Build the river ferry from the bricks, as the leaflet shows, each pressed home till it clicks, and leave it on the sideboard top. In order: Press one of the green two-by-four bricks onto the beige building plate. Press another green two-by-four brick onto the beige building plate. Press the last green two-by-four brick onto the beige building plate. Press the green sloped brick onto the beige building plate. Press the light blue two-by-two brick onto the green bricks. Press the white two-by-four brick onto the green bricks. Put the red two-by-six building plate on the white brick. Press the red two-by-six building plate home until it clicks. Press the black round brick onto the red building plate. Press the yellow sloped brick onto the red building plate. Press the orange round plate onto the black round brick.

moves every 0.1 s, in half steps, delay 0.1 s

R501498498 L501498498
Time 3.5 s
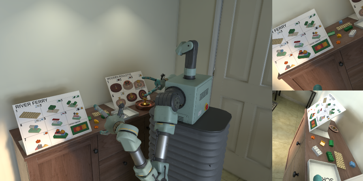C518 R522612614413513452452504588142t500418647i571541647m429541647e618656634 L464609484452510587586487549142t500582647i571459647m429459647e523666437

R503488508501502496500
R504472522501508490500
R505456549503516476500
R506448579503526463500
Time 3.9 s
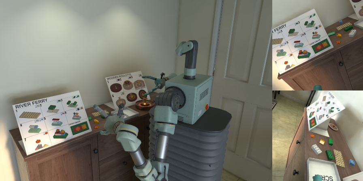C518 R522609617413518455455506589142t500418647i571541647m429541647e618651638 L464609484452510587586487549142t500582647i571459647m429459647e523666437

R506444603504536450500
R507444623503544444500e511332600
R508444631506552441500e506324587
R508448637506556441500e495332570
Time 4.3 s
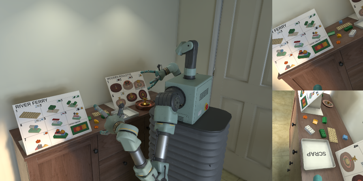C518 R522601636415545474478514597142t500418647i571541647m429541647e620626655 L464609484452510587586487549142t500582647i571459647m429459647e523666437

R510452638507560443500e477346554
R510456638508562446500e460362540
R508458631511562451500
R507464620511558457500
